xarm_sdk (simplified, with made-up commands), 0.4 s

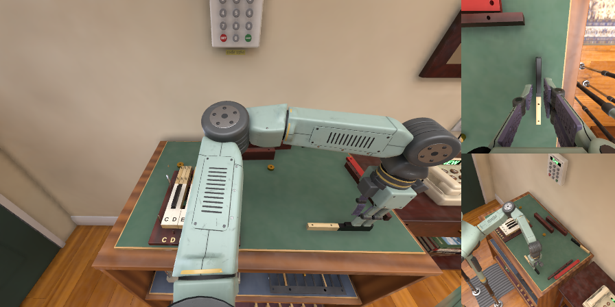R 337 -459 83, 0 0 -100, -91 42 0, 20. Base. Camera 234 -34 518, 71 -31 -64, -40 -92 0
arm.set_servo_cartesian([336.6, -459.1, 82.7, -179.9, 0.2, -114.8])
arm.set_gripper_position(145)
base.move(0.0, 0.0, 0.0)

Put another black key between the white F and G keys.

arm.set_servo_cartesian([336.5, -459.3, 52.8, -179.9, 0.1, -114.9])
base.move(-0.1, 0.1, 0.0)
